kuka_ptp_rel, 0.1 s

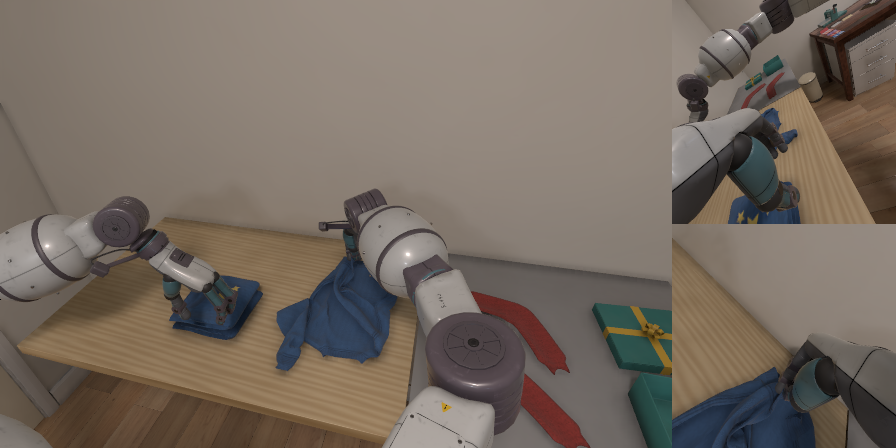R joints 132 17 -98 61 -94 51 -159, 1005 33 71, 0 1 -100, 89 46 0, 0, tips 15 62 148, 29 63 153, 4 69 156. L joints 110 67 -59 118 105 -72 -22, 629 226 138, 0 0 -100, -32 95 0, 60, tips 22 -18 153, 30 -98 154, 6 -98 155. Torso joints 270. Camera 226 -302 752, 75 37 -56, 42 -91 -4

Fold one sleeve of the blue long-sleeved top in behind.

R: PTP_REL {A1 -0.50, A2 0.26, A3 0.06, A4 -0.16, A5 -0.13, A6 -0.56, A7 0.25}
L: PTP_REL {A1 0.01, A2 0.05, A3 0.03, A4 0.09, A5 0.01, A6 0.00, A7 0.05}
L: GRIP(60.4)
